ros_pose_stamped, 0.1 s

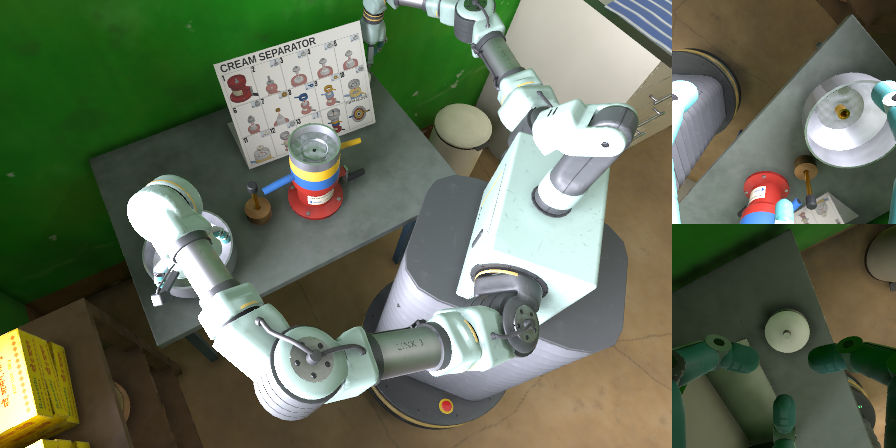R 544 -587 90, 7 -2 -100, -100 6 -7, 41, tips 0 -29 133, 25 14 132, -24 14 132. L 552 306 300, 0 0 -100, 84 54 0, 142, tips 0 80 147, 69 -39 147, -69 -40 146. Base. Camera 239 509 1055, 15 -46 -88, -93 -37 3
right_pose: {position: {x: 0.5436, y: -0.5871, z: 0.0905}, orientation: {x: -0.685, y: 0.728, z: -0.032, w: 0.017}}
right_gripper: {position: 0.0407}
right_thumb: {thumb_x: 0.0000, thumb_y: -0.0286, thumb_z: 0.1327}
right_index: {index_x: 0.0246, index_y: 0.0138, index_z: 0.1323}
right_middle: {middle_x: -0.0243, middle_y: 0.0144, middle_z: 0.1324}
left_pose: {position: {x: 0.5523, y: 0.3056, z: 0.3002}, orientation: {x: 0.482, y: 0.876, z: -0.001, w: 0.002}}
left_gripper: {position: 0.1421}
left_thumb: {thumb_x: 0.0000, thumb_y: 0.0796, thumb_z: 0.1466}
left_index: {index_x: 0.0686, index_y: -0.0392, index_z: 0.1470}
left_middle: {middle_x: -0.0686, middle_y: -0.0395, middle_z: 0.1464}
base: {forward: 0.0000, left: 0.0000, turn_left: 0.000}

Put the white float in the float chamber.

right_pose: {position: {x: 0.5441, y: -0.5889, z: 0.0590}, orientation: {x: -0.662, y: 0.748, z: -0.038, w: 0.016}}
right_gripper: {position: 0.0411}
right_thumb: {thumb_x: 0.0000, thumb_y: -0.0284, thumb_z: 0.1327}
right_index: {index_x: 0.0247, index_y: 0.0138, index_z: 0.1326}
right_middle: {middle_x: -0.0245, middle_y: 0.0147, middle_z: 0.1327}
left_pose: {position: {x: 0.5524, y: 0.3053, z: 0.3002}, orientation: {x: 0.481, y: 0.876, z: -0.001, w: 0.002}}
left_gripper: {position: 0.1417}
left_thumb: {thumb_x: 0.0000, thumb_y: 0.0799, thumb_z: 0.1467}
left_index: {index_x: 0.0679, index_y: -0.0386, index_z: 0.1471}
left_middle: {middle_x: -0.0686, middle_y: -0.0396, middle_z: 0.1463}
base: {forward: -0.0001, left: -0.0002, turn_left: 0.000}
